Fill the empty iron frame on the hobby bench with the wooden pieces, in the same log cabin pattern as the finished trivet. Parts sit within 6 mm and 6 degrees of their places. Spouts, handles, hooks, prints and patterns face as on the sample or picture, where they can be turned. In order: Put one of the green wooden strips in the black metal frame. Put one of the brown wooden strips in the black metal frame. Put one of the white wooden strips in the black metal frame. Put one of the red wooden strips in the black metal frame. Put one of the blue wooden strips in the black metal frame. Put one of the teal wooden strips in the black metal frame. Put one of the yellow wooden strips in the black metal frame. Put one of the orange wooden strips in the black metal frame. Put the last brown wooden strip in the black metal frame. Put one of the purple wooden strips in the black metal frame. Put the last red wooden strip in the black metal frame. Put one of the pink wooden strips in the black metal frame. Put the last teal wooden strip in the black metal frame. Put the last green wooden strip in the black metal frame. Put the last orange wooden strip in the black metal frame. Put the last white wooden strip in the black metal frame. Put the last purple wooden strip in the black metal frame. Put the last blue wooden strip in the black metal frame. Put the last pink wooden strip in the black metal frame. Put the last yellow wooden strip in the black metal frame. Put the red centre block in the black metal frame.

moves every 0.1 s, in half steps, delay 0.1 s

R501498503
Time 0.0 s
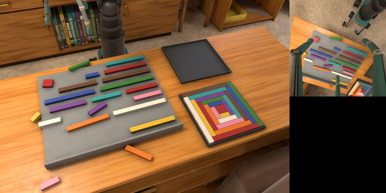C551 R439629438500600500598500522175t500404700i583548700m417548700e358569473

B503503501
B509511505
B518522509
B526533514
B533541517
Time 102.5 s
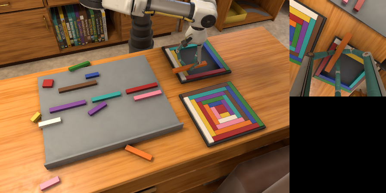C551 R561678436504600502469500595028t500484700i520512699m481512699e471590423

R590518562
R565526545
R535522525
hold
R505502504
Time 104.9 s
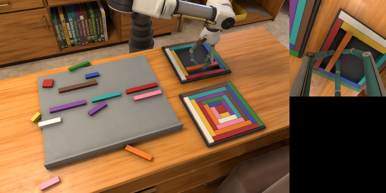C551 R573688444500600500471500596028t500484700i519511699m481512699e488594426

hold
hold
hold
Rt500503500i500500501m500500501
Rt500501500i499500500m500500501
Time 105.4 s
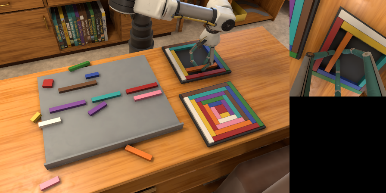C551 R573689444500600500471500596029t500483701i520512699m481512699e489595426

Rt500499500i501500500m499500500
Rt500498499i502500499m498500499
Rt500498499m497500499
Rt500498500i502500500
hold
Rt500497500
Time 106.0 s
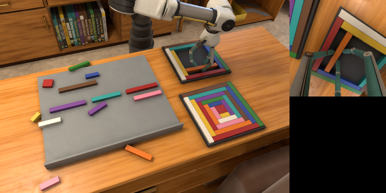C551 R573690444500600500471500596035t500480700i522513699m478513699e489595426

R501496503495500497500t500496500i500500501m501500501
R500494504486500496500t500498500i499499501m502499501
R500492509475500493500t500499499i497498500
R499492513467500491500t500500499m502498500
R498492514461498489500i499499500m501499500
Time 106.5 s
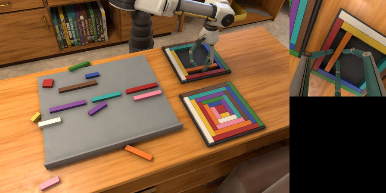C551 R573689444504599486471515595033t500477699i520511699m480512699e490590427

R499494513459498488500
R500496504466498489500
R506496492477500494500
R507498479
R509498476
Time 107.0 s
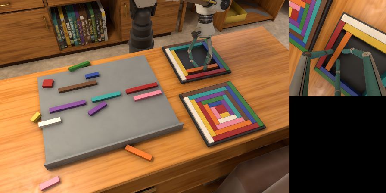C551 R574688442510594468472534590033t500477699i520511699m480511699e494583430

R507498479500500500500
R507498485
R504498491
hold
hold
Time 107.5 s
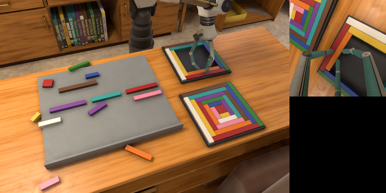C551 R575688439510594468472533590034t500477699i520512700m480512700e493584430

hold
R500498504t500497500i503501500m496501500
R498494508i504501500
R494474508i504501500m496501500
R483452503502500501500i501500500m499500500
R450444494504500502500m501500500e438466491
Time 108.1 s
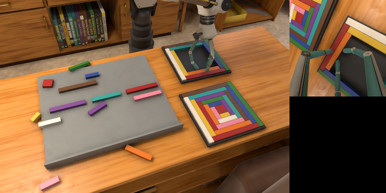C551 R574685440510594468472533590041t500474699i524513700m476514700e491582430

R413452484505500503500i499500500e403468482
R385466478507498503500e377478481
R371478474507500503500
R369488475507500503500
R367494474509500504500
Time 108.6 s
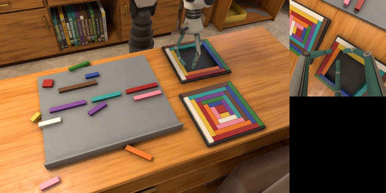C551 R551678435509596473471529591040t500474699i523513700m477513700e467577426

R368496472509498504500e349510503
R367496474509498504500e348510514
R369496474509500504500
R369496474509500504500
R369498473511500505500
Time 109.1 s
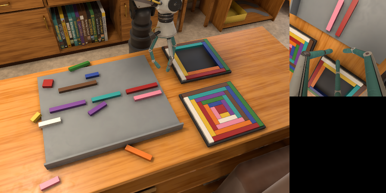C551 R520677429507598480470522593040t500474699i523513700m477513700e435580429

R369498473511500505500e356532550
R369498474511498505500e360532561
R369498474509498504500
R369498474509498504500
R369498475509500504500
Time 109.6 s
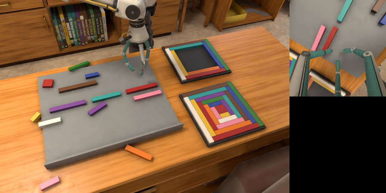C551 R492678423505599487468514594040t500474699i523513700m477513700e405587442

R369498473509500504500
R369498473508500506500
R368498472508500506500
R368498472508498506500
R369498474509498504500
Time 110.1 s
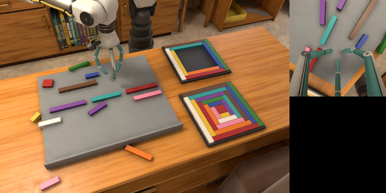C551 R467678418503600493467507594040t500474699i523513700m477513700e384598459

R369500475509500504500
R369506474507500503500
R375514475506500505500
R401526481505500504500
R433536487
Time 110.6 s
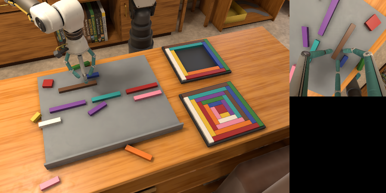C551 R440680412501600499467501594040t500474699i523513700m477513700e375608474

R465530495503500503500
hold
R497502501
hold
hold
hold
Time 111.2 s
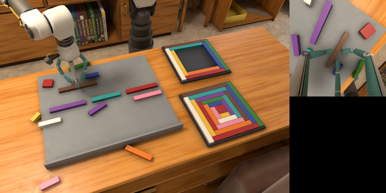C551 R436684411500600500467500594040t500474699i523513700m477513700e374609475

hold
R504496502
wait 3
R501512503
R501524503
R499528502
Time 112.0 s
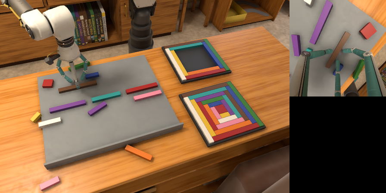C551 R436686411500600500467500594040t500474699i523513700m477513700e374609475

R500522500
R501512503498500499500
hold
hold
hold
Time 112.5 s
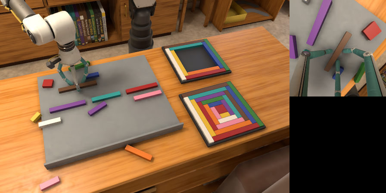C551 R436689411500600500467500594040t500474699i523513700m477513700e374609475

hold
Rt500503501i496498500m504498500
hold
Rt500503501i497498500
Rt500505500
Rt500505500
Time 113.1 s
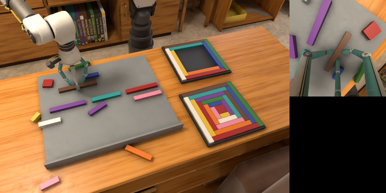C551 R436689411500600500467500594031t500478701i519511700m481511700e374609475

Rt500506500
Rt500506500
Rt500507499m500499500
Rt500509498i500498500m499497500
Rt500509497m499496499
Rt500509497i500495499m499494499
